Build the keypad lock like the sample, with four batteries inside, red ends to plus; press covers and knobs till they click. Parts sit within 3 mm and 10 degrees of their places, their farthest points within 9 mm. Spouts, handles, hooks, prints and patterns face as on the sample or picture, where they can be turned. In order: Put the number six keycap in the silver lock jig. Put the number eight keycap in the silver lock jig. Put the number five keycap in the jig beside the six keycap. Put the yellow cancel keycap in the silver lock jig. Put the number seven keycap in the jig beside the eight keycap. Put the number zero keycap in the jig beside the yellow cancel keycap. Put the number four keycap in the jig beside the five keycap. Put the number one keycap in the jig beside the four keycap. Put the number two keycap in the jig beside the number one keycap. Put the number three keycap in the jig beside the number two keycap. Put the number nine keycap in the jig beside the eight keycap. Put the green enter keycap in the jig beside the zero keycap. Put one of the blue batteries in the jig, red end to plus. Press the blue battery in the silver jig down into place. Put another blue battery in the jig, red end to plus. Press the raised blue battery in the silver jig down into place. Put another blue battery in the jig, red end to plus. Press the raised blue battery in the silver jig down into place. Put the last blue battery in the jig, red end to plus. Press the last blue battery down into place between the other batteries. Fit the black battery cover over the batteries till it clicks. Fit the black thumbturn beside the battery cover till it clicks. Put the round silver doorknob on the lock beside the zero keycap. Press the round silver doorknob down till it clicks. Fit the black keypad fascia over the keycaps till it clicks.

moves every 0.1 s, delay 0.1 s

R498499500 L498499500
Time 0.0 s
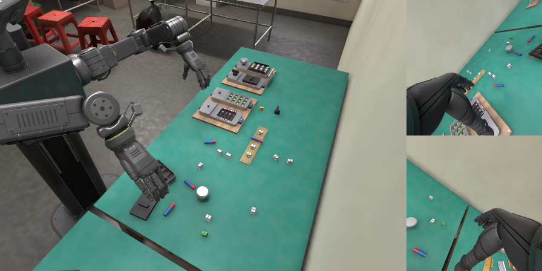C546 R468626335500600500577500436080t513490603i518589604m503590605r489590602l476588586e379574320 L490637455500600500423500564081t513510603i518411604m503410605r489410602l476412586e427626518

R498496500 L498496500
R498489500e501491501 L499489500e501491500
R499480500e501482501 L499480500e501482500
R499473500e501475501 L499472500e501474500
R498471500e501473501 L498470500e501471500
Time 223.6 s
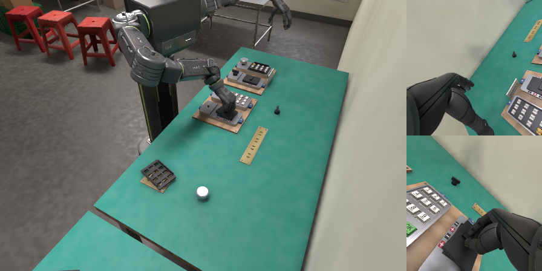C546 R526676462502600500587499451005t515529604i518548606m505546604r492536547l482535543e455603424 L590625564500600500431500572081t513510603i518411604m503410605r489410602l476412586e535614634

R499505500
R499505500
R499505500
hold
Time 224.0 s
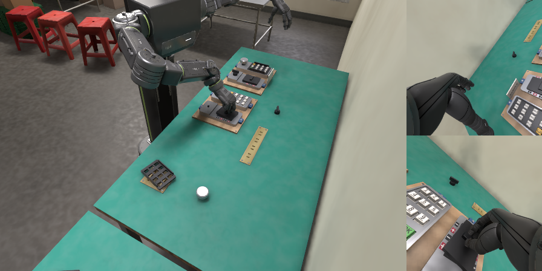C546 R526678462504600500586497449005t514529604i518547606m506547604r492536547l482535543e455605424 L590625564500600500431500572081t513510603i518411604m503410605r489410602l476412586e535614634

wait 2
R499500500
hold
Rt502528487m498491496
hold
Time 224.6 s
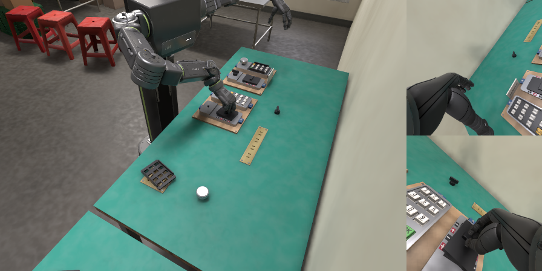C546 R526678462504600501586497449005t514529604i518547606m506547605r492536547l482535543e455605424 L590625564500600500431500572081t513510603i518411604m503410605r489410602l476412586e535614634

hold
hold
R498499500500499500500m500489495
R498498500500496500500
R497498501500493500500
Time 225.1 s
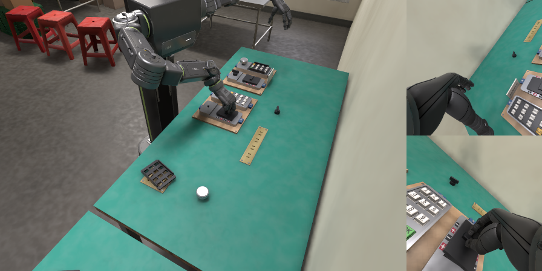C546 R526678463504600501586497449005t513529604i518547606m505547605r492536547l482535543e455605424 L590625564500600500431500572081t513510603i518411604m503410605r489410602l476412586e535614634

R497497501500491500500
R497498501500491500500
hold
R499501500
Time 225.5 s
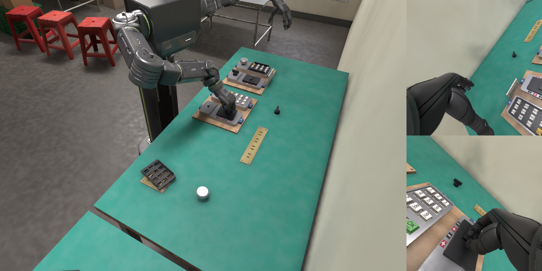C546 R526677463503600501590497457005t512529604i518546605m507547606r492536547l482535543e453604423 L590625564500600500431500572081t513510603i518411604m503410605r489410602l476412586e535614634

R499503500
R499504500
hold
hold
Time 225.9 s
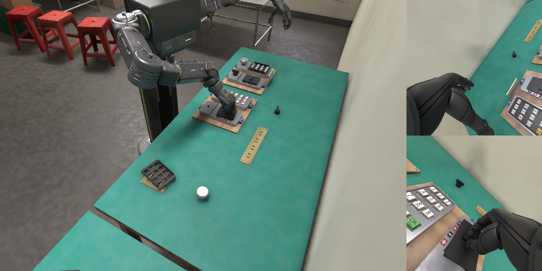C546 R526678463503600501591497458005t511529604i518546605m507547605r492536547l482535543e453604423 L590625564500600500431500572081t513510603i518411604m503410605r489410602l476412586e535614634

hold
R499501500500502500500
R498500500500506500500
R498498500501509500500
R498497500501512500500t506528486i497482491m497488493
